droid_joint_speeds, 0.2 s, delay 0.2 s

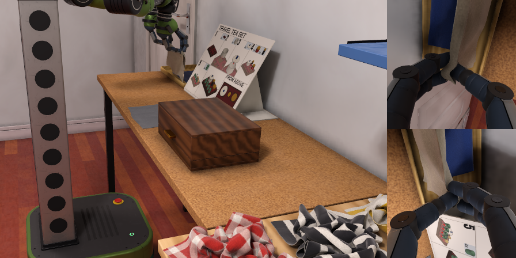R joints -49 7 88 8 -98 48, 428 121 928, 54 7 -84, 84 -2 54, 0, tips 0 -1 143, 12 4 148, -12 13 143. L joints 18 -13 110 1 -105 -19, 427 299 929, 55 -6 -83, -84 -3 -55, 0, tips 0 3 144, 12 -4 147, -12 -10 143. Torso joints 781. Base. Camera -164 -1586 1263, 34 87 -35, 94 -35 3

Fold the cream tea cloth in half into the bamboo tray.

[0.04, 0.06, -0.20, 0.03, 0.09, -0.04, 1.00, 0.000, 0.000, 0.000, 0.000, 0.000, 0.000, 0.000, 0.000, 0.000, -0.03, 0.05, -0.18, -0.02, 0.11, 0.02, 1.00, 0.000, 0.000, 0.000, 0.000, 0.000, 0.000, 0.000, 0.000, 0.000, 0.000, 0.000, 0.000, 0.00]
